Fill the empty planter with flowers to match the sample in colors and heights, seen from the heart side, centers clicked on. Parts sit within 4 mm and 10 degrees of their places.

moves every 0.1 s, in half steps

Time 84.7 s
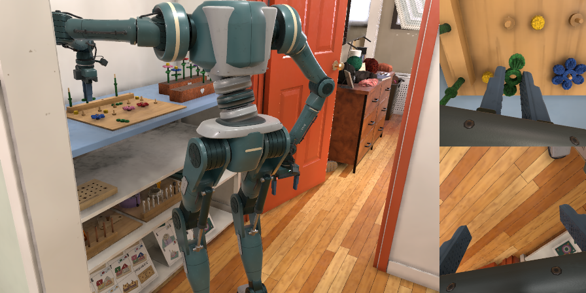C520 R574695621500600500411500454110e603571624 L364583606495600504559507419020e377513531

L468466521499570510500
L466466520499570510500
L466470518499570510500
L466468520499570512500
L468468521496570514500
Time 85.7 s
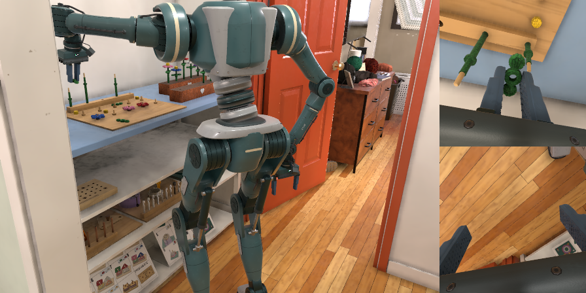C520 R574695621500600500411500454110e603571624 L347567617483598514440501420020e376508536

L486508507498526508500
L496514501499512502500
L498506499500504500500
hold
hold
L493504488
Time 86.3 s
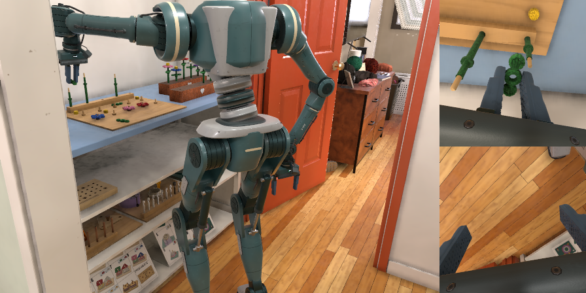C520 R574695621500600500411500454110e603570624 L346569617483597515434500425020e376508537

L488510474
L488512474
L492512481
L496512493
L499516498
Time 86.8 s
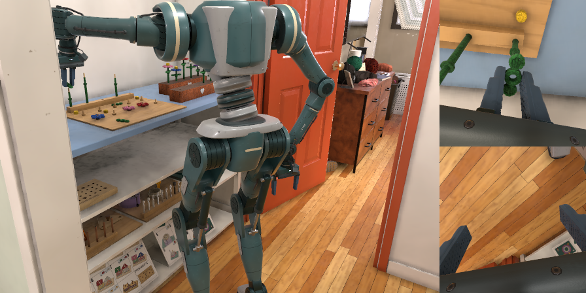C520 R574695621500600500411500454110e603570624 L344572613483597515434500425020e377509533

L501518498
L501518498
L502516499
L502516499
L502514499
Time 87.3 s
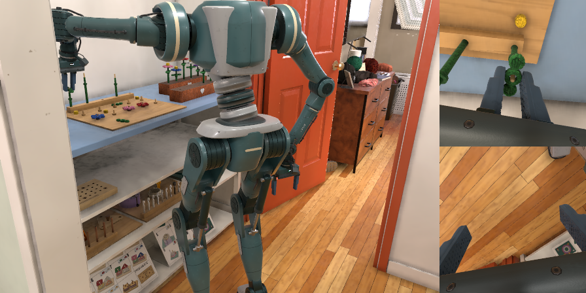C520 R574695621500600500411500454110e603570624 L344576612483597515434500425020e377510533

L500512500501500498500
L498510499492500490500
L498508501484500481500
L497508503481500478500
L498506501481500478500
